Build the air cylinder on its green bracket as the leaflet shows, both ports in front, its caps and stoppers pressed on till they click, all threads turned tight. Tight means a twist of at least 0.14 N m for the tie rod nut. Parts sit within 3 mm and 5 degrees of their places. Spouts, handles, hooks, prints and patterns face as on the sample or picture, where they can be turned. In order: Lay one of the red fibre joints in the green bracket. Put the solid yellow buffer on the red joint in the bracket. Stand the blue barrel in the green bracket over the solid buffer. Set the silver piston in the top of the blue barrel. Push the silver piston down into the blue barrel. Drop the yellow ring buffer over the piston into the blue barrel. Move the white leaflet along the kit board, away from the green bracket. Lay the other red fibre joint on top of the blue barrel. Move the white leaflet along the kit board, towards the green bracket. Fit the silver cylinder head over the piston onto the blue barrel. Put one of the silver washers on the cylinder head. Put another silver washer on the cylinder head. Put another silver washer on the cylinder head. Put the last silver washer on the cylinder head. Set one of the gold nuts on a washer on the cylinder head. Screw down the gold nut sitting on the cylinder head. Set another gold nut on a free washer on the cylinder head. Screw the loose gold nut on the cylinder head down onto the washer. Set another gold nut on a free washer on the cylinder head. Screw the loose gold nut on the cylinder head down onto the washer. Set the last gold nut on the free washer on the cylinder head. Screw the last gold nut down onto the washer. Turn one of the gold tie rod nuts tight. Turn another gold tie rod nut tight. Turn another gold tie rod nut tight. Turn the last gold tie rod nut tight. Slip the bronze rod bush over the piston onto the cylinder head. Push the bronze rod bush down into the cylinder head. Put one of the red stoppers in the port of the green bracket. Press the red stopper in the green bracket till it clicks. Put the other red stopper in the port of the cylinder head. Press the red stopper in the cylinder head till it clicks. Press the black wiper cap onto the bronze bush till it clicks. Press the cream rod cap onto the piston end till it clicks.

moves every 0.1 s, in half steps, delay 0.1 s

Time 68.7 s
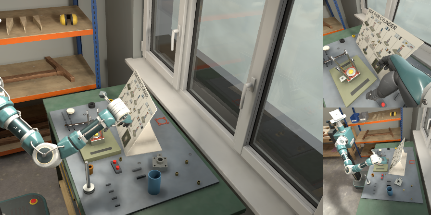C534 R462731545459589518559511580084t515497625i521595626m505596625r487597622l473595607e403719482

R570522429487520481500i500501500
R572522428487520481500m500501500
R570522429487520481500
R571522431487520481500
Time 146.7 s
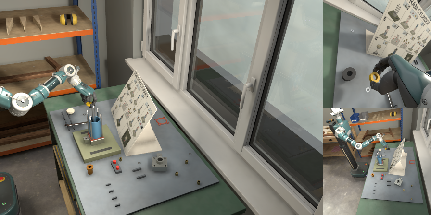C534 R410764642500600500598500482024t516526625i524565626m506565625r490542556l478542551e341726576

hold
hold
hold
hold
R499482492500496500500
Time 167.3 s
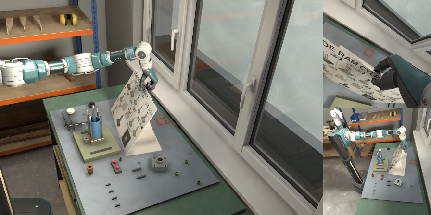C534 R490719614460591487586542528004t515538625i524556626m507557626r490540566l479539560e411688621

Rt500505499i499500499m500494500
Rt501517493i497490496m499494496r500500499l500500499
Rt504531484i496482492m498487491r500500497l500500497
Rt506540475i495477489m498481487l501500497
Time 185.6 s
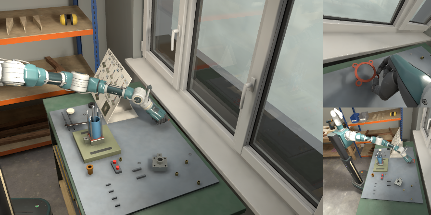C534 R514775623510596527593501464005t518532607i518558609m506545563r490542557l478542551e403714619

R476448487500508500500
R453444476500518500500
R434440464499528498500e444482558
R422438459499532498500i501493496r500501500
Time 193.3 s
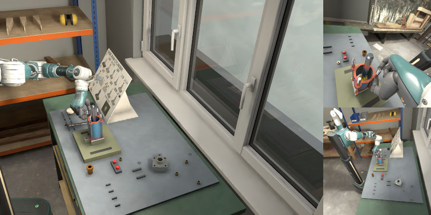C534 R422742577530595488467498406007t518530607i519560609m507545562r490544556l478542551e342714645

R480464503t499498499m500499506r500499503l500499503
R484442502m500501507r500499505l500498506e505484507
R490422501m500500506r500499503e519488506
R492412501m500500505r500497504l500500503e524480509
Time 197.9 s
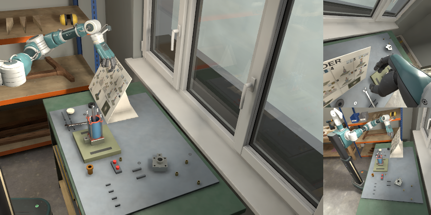C534 R440703644485599507584516448041t515519624i523574625m506575625r490540567l478539559e348680652

R521490560501464510500e529468498
R521488560501464510500
R519490559501464510500
R519488559503464509500
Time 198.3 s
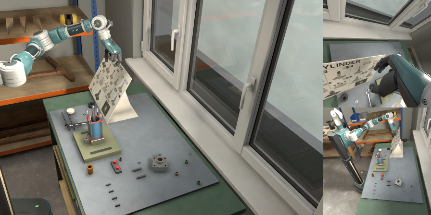C534 R445701657476597502593523471041t515519624i523574625m506575625r490540567l478539559e354674651

R519490561504464511500
R521490560502464512500
R520492559501464510500
R520498557503464509500
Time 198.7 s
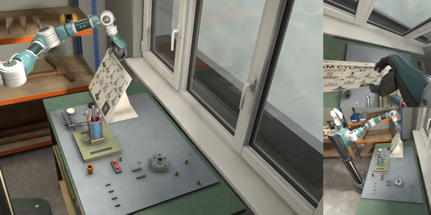C534 R449700670469595495595531497041t515519624i523574625m506575625r490540567l478539559e364668649

R517506554504464511500
R515518550502464512500
R513526544501464510500
R510534535503468508500
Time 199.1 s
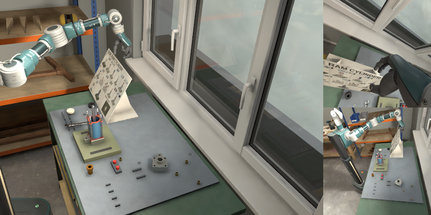C534 R453703681463592487589539522041t515519624i523574625m506575625r490540567l478539559e376666645

R507534525503472508500
R502528518502478506500
R501518510501486504500
R499508503
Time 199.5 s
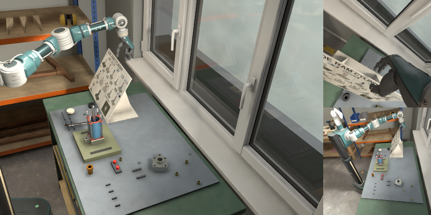C534 R454709686461590482583543536041t515519624i523574625m506575625r490540567l478539559e382667643

hold
hold
hold
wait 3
R493508492
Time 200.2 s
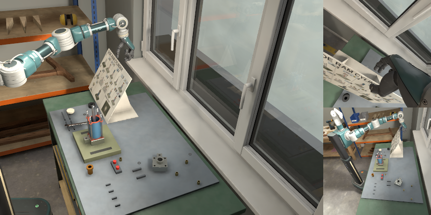C534 R454710686461590482583543537041t515519624i523574625m506575625r490540567l478539559e382667643

R487516488502498499500e486508509
R483520487e481506511
R481520488
R483522487500498500500
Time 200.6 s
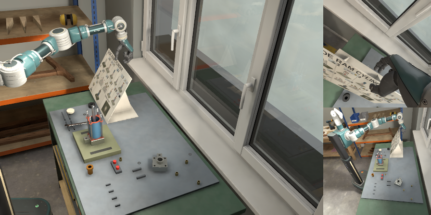C534 R452714684462591482582542538041t515519624i523574625m506575625r490540567l478539559e377669645

R483522489
R485520488
R487516488
R490510491
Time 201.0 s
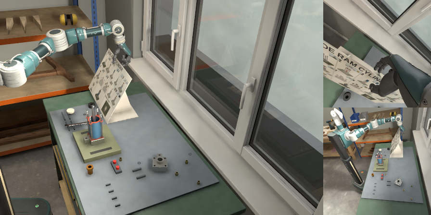C534 R449718682461591482582542538041t515519624i523574625m506575625r490540567l478539559e373671647

hold
hold
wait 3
R497496499502498499500
hold
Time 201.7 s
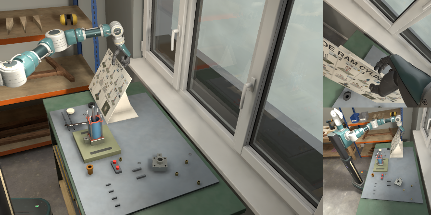C534 R449719682462591482582542539041t515519624i523574625m506575625r490540567l478539559e372672647

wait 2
Rt500505500i500495500m500495500
hold
Ri500495500m500495500
Rt500504500i500495500m500495500
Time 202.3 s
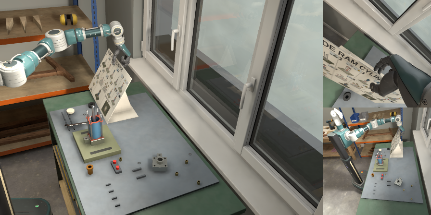C534 R449718682462591482582542539032t515523624i523570625m506570625r490540567l478539559e372672647

Ri500495500m500495500
Rt500504500i500495500m500495500
Rt500504500i500495500m500495500
Rt500504500i500495500m501495500
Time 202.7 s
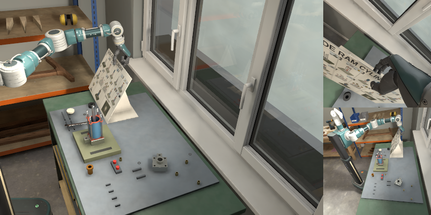C534 R449718682462591482582542539022t515527624i523564625m506564625r490540567l478539559e372672647

Rt500504500i500495500m501495500
Rt500504500i500495500m500495500
Rt500504500i500495500m500495500
Rt500504500i500494500m500495500
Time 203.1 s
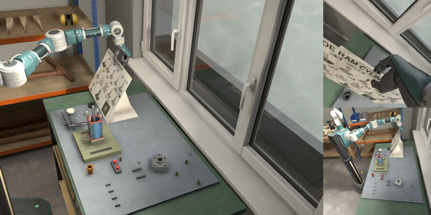C534 R449718682462591482582542539011t515532624i524558626m506558625r490540567l478539559e372672647

Rt500504500i500494500m500495500
Rt500505500i500498500m500500499
Rt500505500i500500499m500502500
Rt500505500
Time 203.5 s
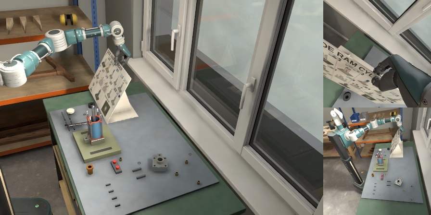C534 R449719682462591482582542539002t515537624i524554626m507555625r490540567l478539559e372672647

Rt500505500
Rt500507497i499495498m499496498r500500499
Rt502521490i497486495m499489494r500500497l501500498
Rt504533481i495479491m498482490
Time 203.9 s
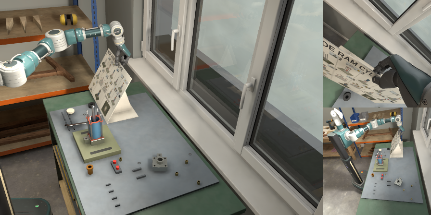C534 R449719682462591482582542539000t515541624i524555625m506556625r490540566l478539559e372672647

Rt505536479i495479490m499482490r500500497l501500497
R492494494t505536479i494479490r500500497
R482488491r500500497l500500498
R473484488r500500497l500500498
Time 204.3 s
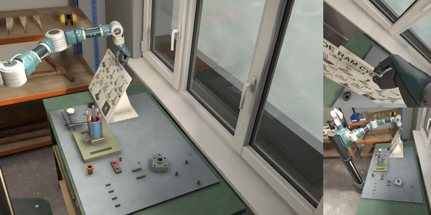C534 R448718682462591482582542539000t515542623i524553625m505554624r490540562l479539556e370671648

R469482485t506536478r500500497l500501498
R471482485
R474480486i493480490r500501497l500501498
R479474488
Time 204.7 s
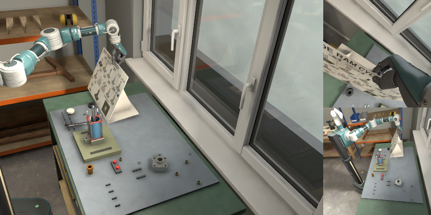C534 R443715680462591482582542539000t515542624i526553625m505554624r490540559l479540554e363670650

R485468493
R494464494r499501499l500501498
R497458492
R507452483499502503500
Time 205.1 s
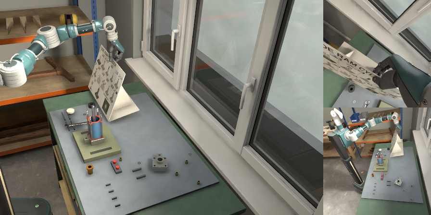C534 R440709679462591482582542539000t515542624i524553625m505554624r490541557l478541551e362667649

R518444466499504503500i495479489r500502499
R533452444500506500500e533468486
R548478420500506500500
R557500408
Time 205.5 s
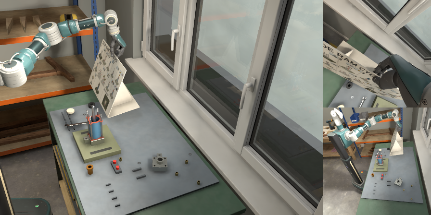C534 R446700671461591483583542537000t514542624i522553625m505554624r490543556l478542551e368661647

R560508405500504500500
R558508406500506500500
R558508406500506500500e557498476
R558510406498506501500e564498471
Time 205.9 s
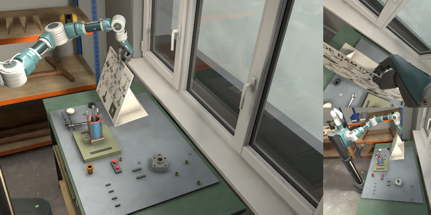C534 R458702651460591485584542534000t514542624i522553625m505553624r490543556l478542551e378661643

R558510406498506501500e569502467
R558510406e568502464
R558508406500504500500e568498457
R555508409500506500500
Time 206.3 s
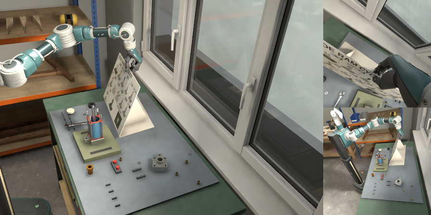C534 R471705632460590486585543531000t514542624i522553625m505553624r490543556l478542551e391661636

R551508416499506498500
R541506430499504498500
R527502450
R515500469500502500500
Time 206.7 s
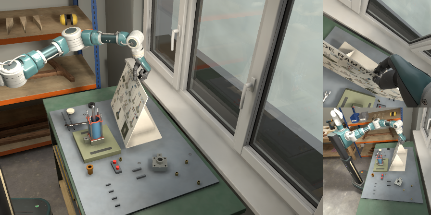C534 R481707616460591487586542527000t514542624i522553625m505553624r490543556l478542551e401661629

Rt505536478m500485491
hold
hold
Rm497486493
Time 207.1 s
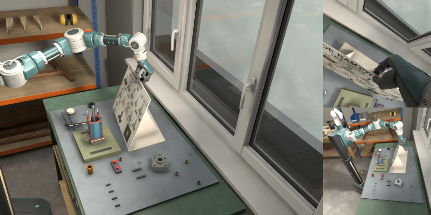C534 R483707613460591487587542527000t514541624i522553625m508553624r490543556l478542551e402661628

R497500497
R495510498
R493520498
R493522498
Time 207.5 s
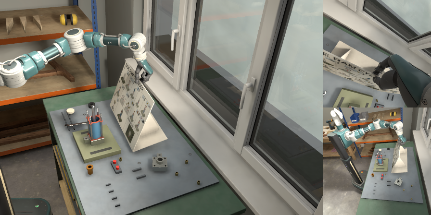C534 R482709613460591487587542527000t514541623i522552625m509554624r490543556l478542551e401663629

R495520498
R497516497t507537478m496485491
R501514497
R507510495
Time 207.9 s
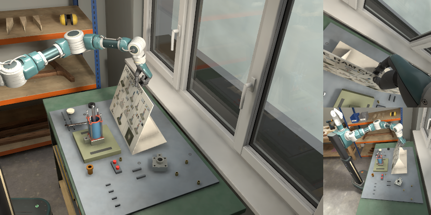C534 R482713614460591487587542527000t513541623i522552625m506554624r490543556l478542551e401665629

R512508498
R514506497
R514506497
R513506495
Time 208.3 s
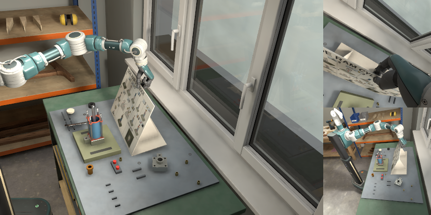C534 R485715614460591487587542527000t513542623i522552625m504554624r490543556l478542551e404666627

R513506495
R513506495
R512506498
R512506498
